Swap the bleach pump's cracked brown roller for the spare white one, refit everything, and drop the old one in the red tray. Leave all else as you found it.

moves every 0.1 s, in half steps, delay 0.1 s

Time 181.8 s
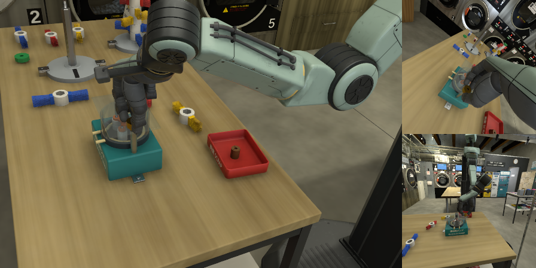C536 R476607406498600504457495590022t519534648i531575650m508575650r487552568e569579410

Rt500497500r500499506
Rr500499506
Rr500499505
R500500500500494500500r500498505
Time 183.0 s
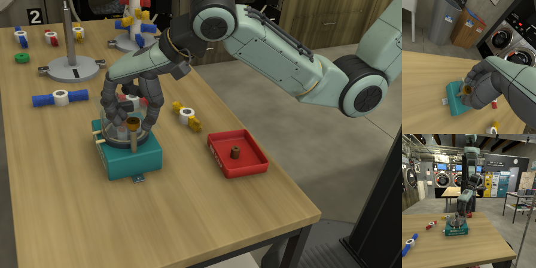C536 R476608406496600502403496524036t519529648i531583650m508584650r487548579e582590422

R500500502498426500500
R500500502498426500500
R500500500498424500500
R500500502498424500500
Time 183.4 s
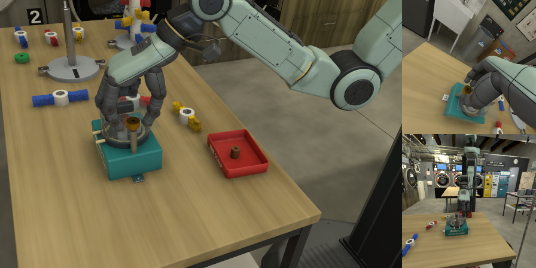C536 R476608406496600499405496468036t519529648i531583650m508584650r487548579e581590429

R500498502498424500500
R500498502498422500500
R498500502498418500500
R498498502498426500500
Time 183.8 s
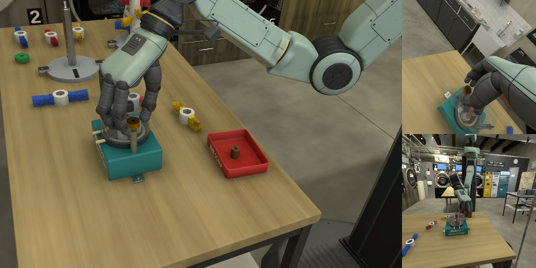C536 R476608406497600497439496421036t519529648i531583650m508584650r487548579e571585435

R500498500498458500500
R500498500
hold
hold
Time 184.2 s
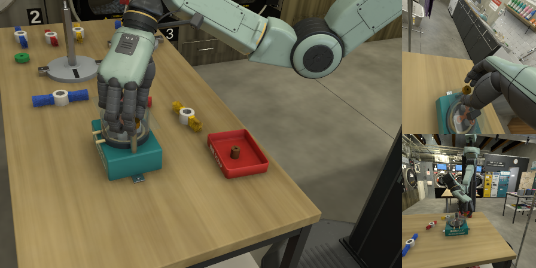C536 R476608406498600495469495405036t519529648i531583650m508584650r487548579e563578437

Rt500502500i500498500m500497500
Rt500504500i500496500m500494500
Rt500504500i500496500
Rt500504500i500496500m500494499
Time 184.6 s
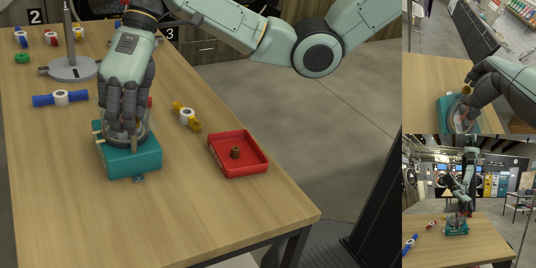C536 R476607406498600495469495405032t520531648i531582650m508581650r487548579e563578437

Rt500504500i500496500m501494500
Ri500496500
Rt500499500i500495500m500495500
Ri500495500m500494500
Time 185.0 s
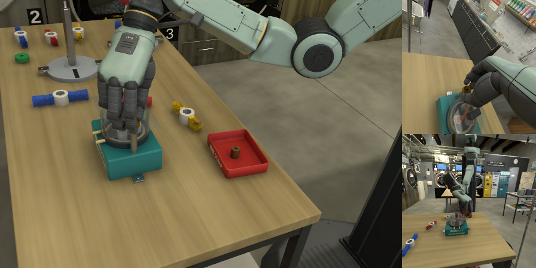C536 R476607406498600495469495405022t520534649i531576650m508574650r487548579e563578437

Ri500495500m500499500
Ri500495500
Rt500503500i500499500m500497499
Rt501508499i499498499m499495498r500500498
R502500502500510500500r500500496
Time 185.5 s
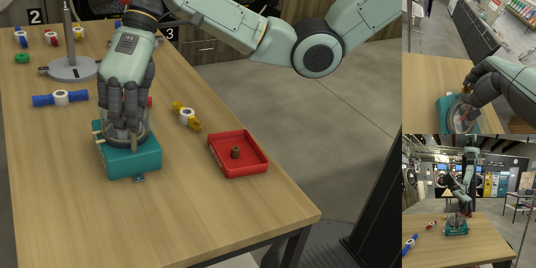C536 R476607406498600495469495405020t519533649i531572651m509572650r487548579e563578437

R502502500502542500500t500507498i499496498m500495498
R502502500502570500500r500500496
R502500500500580500500t502508498m500494498r500500497
R502500500500580500500t504509498m499492497r500500497
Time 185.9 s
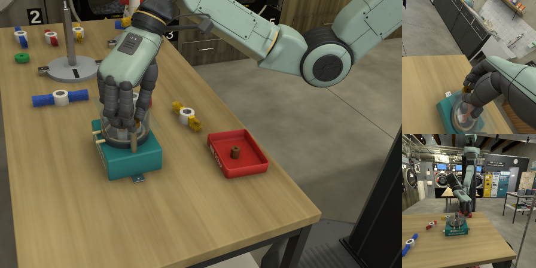C536 R476607406498600497443496418018t517535648i531571649m509572651r487548575e570584435

R500500500500578500500t504510498i499497499m499490496r500501497
R500500500500576500500r500501497
R502500500502574502500r500501497
R502500498502574500500i499495499r500501497
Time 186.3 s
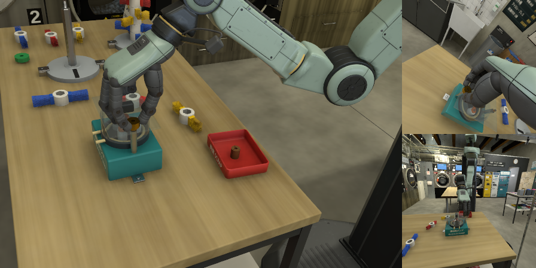C536 R475607406497600498407496464017t517536648i531571649m508571651r487549571e580590430

R503500496502574500500t506509498
R503500494502574500500
R501500494502576500500t508509498m499495497r500502499
R501500496502578500500
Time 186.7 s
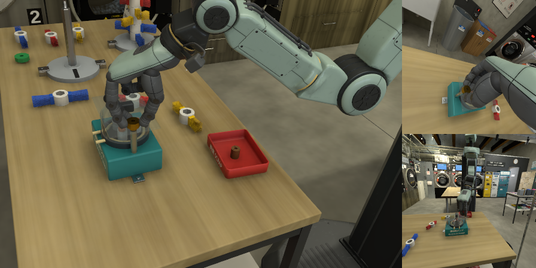C536 R476607407496600500402496519016t518536648i531571650m508570650r487550568e583591423

R502500498500578500500
R500500498500560498500
R499500496502536498500
R499500496502518498500
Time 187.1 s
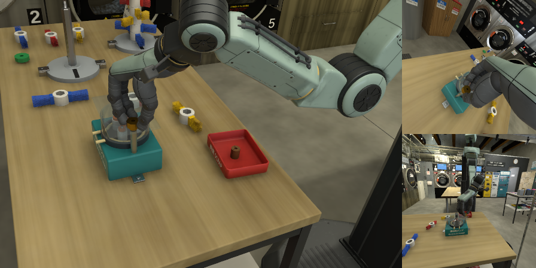C536 R476607407496600502425496567016t517536648i531571650m507570649r487552567e577586416

hold
R500500498500502500500
hold
hold
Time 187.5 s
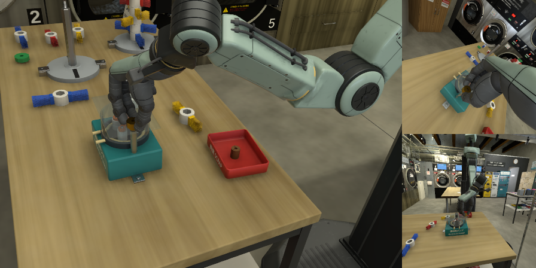C536 R476607407497600503431495573016t520536648i531571650m507570649r487552567e576585414

R501500496500524498500
R500500498500548498500
R500500498500544500500t502509498m500492497
R502500498500528500500
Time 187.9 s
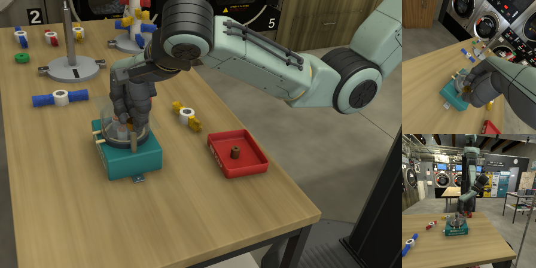C536 R475607406498600504445496583016t520536648i531571650m507571650r487552567e572582411

R502500498500514500500
hold
R502500498500502498500
hold
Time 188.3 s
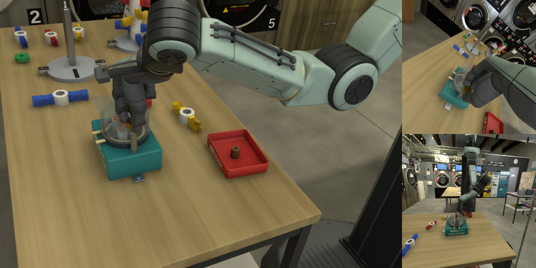C536 R475607406497600504457495590016t518536648i531570650m508572650r487552567e569579410

hold
Rt502504499i499498499m500495498
Rt501500500i500501500m500499500
Rt500499500m500501500
hold
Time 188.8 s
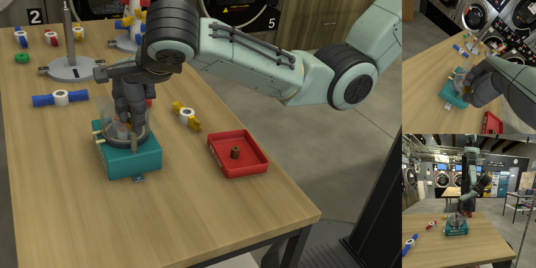C536 R475607406498600504457495590018t518535648i531572650m508573651r487552567e569579409

Rt500499500i500501500m500501500
Rt500498500
Rt500495500i500505500m500505499r500500501
Rt501492501i500512500m500512499r500498505
Rt502490500i500516499m500514499r500499506
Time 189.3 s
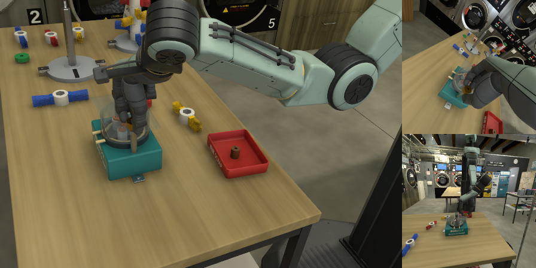C536 R476607406498600504457495590026t518532648i531576650m508577650r487552568e569579409

Rt501493501i499510500m500508500r500499506
Rt501497500i499503500r500499506
Rt500501500m500499500r500498505
R500492502r500498504
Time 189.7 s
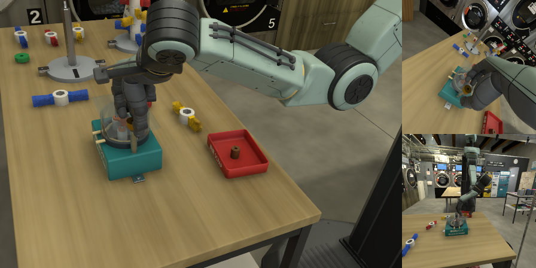C536 R476607406498600504457496590045t519524649i531588650m508587650r487550576e569579409

R500476500i500499500
R506460501500494500500
R516450503500484500500r500500501
R529448507500470500500
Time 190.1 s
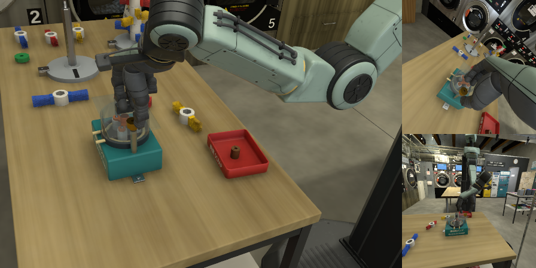C536 R477601406498600504454496589042t519525648i530587650m508587650r487548579e568579409

R541448509500458500500
R547452510500454500500
R545456509500456500500
R537462508500462498500
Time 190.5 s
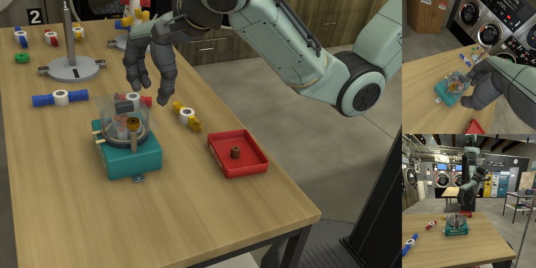C536 R486590408496600503429495570042t519525648i530587650m508587650r487548580e575585413

R526474504500474498500
R514486502500486500500
R504496501500494500500
R500500500
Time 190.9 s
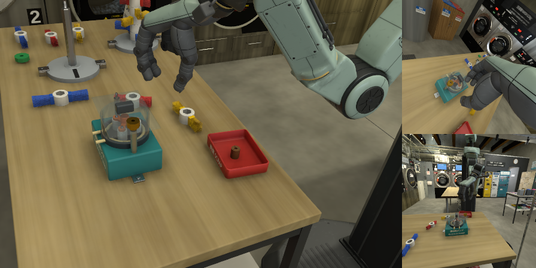C536 R490585409496600503418495557042t519525648i530587650m508587650r487548580e579588416

hold
R500500500
hold
hold
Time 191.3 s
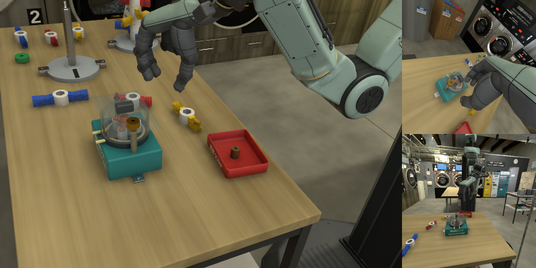C536 R490585409496600503418495557042t519525648i530587650m508587650r487548580e579588416

hold
hold
hold
hold
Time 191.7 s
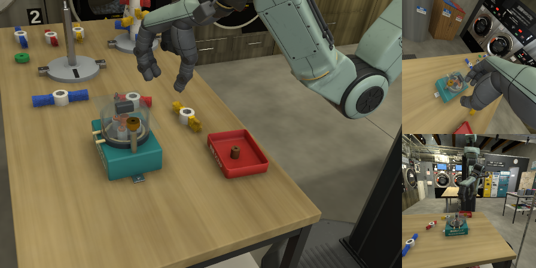C536 R490585409496600503418495557042t519525648i530587650m508587650r487548580e579588416

done
